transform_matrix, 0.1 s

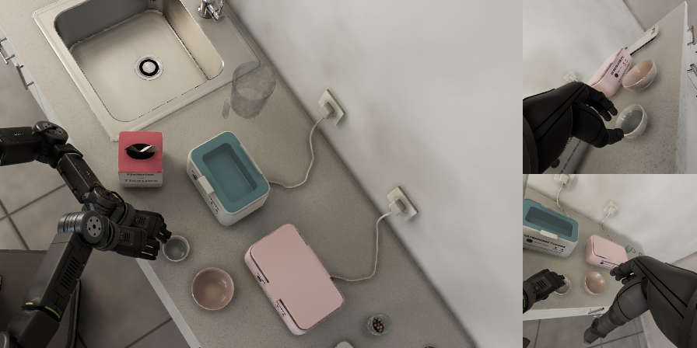R 468 16 324, 0 0 -100, 100 0 0, 81, tips 13 -10 103, 18 89 104, 3 90 105, -11 90 102, -24 88 86. L 522 89 85, 35 -8 -93, -91 21 -36, 20, tips 13 -23 105, 20 -56 105, 5 -56 105, -8 -34 55, -18 -33 50. Camera 532 -325 1793, 15 33 -93, 99 -1 16
right matrix: 0.000 1.000 -0.002 0.468 1.000 0.000 -0.001 0.016 -0.001 -0.002 -1.000 0.324; gripper: 0.081; thumb: 0.013 -0.010 0.103; index: 0.018 0.089 0.104; middle: 0.003 0.090 0.105; ring: -0.011 0.090 0.102; little: -0.024 0.088 0.086
left matrix: -0.227 -0.909 0.348 0.522 -0.974 0.214 -0.076 0.089 -0.005 -0.356 -0.934 0.085; gripper: 0.020; thumb: 0.013 -0.023 0.105; index: 0.020 -0.056 0.105; middle: 0.005 -0.056 0.105; ring: -0.008 -0.034 0.055; little: -0.018 -0.033 0.050

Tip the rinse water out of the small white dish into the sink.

right matrix: 0.000 1.000 -0.001 0.468 1.000 0.000 -0.001 0.016 -0.001 -0.001 -1.000 0.324
left matrix: -0.226 -0.911 0.344 0.524 -0.974 0.210 -0.083 0.086 0.003 -0.354 -0.935 0.074; ring: -0.009 -0.035 0.056; little: -0.018 -0.033 0.051
